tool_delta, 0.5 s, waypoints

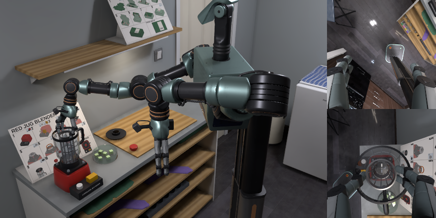R -484 870 1434, -20 95 -24, -77 -1 63, 61, tips 0 -41 145, 12 37 146, -12 37 146. L -20 652 922, 0 100 0, -9 0 100, 126, tips 0 75 145, 12 -74 147, -12 -74 147. Base. Camera 1158, -1 46 89, 100 2 0

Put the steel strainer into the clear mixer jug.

R502500492500500500508t500497500i500504500m500504500 L500500500500500500500 B500500500
